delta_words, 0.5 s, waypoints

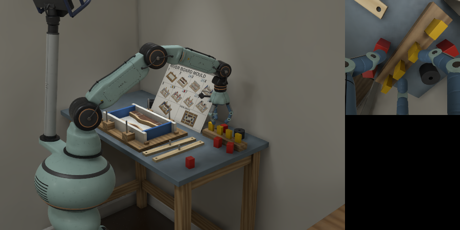R 223 812 1957, -1 100 -1, 71 1 70, 55, tips 0 -36 146, 30 17 147, -31 18 147. Base. Camera 931, 0 37 93, 100 0 0

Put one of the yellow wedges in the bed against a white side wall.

R right 6 down 17 away 20 cw 5t500500500i500500500m500500500
